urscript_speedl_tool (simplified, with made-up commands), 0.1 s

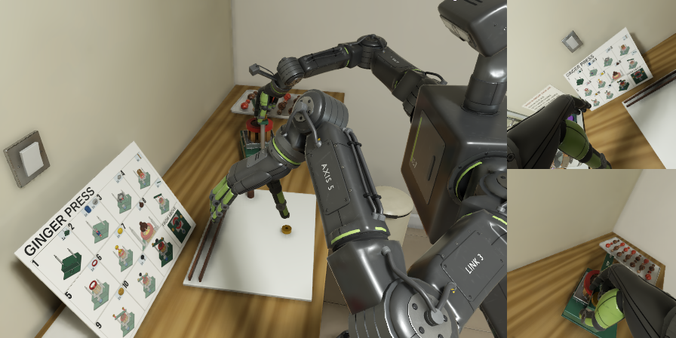R 10 532 1166, -31 95 -6, -18 0 98, 25, tips 15 19 125, 15 74 125, 7 44 74, -10 40 66, -21 39 59. L -8 429 535, 0 100 0, 99 0 -10, 96, tips 15 12 123, 21 -106 124, 4 -106 125, -13 -107 122, -28 -104 102. Base. Camera 736, -1 54 84, 100 1 0

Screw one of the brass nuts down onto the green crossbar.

right: speedl(in_tool([-0.025, 0.006, -0.004, 0.06, -0.01, -0.16]), a=5)
right: rq_move(189)
right: set_thumb([0.000, 0.000, 0.000])
right: set_index([0.000, 0.000, 0.000])
right: set_middle([0.000, 0.000, 0.000])
right: set_ring([0.000, 0.000, 0.000])
right: set_little([0.000, 0.000, 0.000])
left: speedl(in_tool([0.000, 0.000, 0.000, 0.00, 0.00, 0.00]), a=5)
left: rq_move(0)
left: set_thumb([0.000, 0.000, 0.000])
left: set_index([0.000, 0.000, 0.000])
left: set_middle([0.000, 0.000, 0.000])
left: set_ring([0.000, 0.000, 0.000])
left: set_little([0.000, 0.000, 0.000])
set_base([0.000, 0.000, 0.00])
